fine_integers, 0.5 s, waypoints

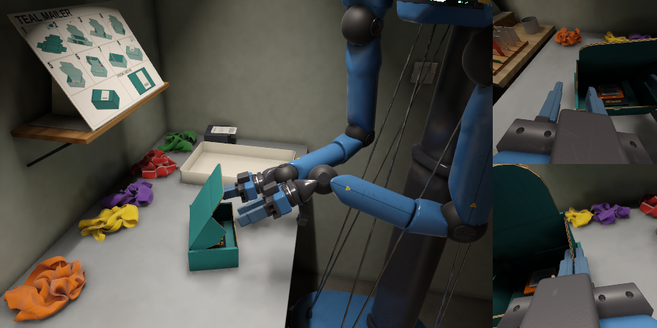R 517 -202 931, 94 -21 -27, -23 -97 -4, 6. L 494 4 996, 89 -16 -44, -29 -93 -23, 42. Base. Camera 703 695 1548, -26 -84 -48, -96 29 1
51689,-20235,93135,23999,-3186,18214,625,49368,445,99581,-25633,5767,-16465,4221,0,0,0

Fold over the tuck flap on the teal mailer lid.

51769,-20256,93070,23995,-3192,18214,391,48407,-94,106924,-23315,13263,-10933,4721,23,-7,0
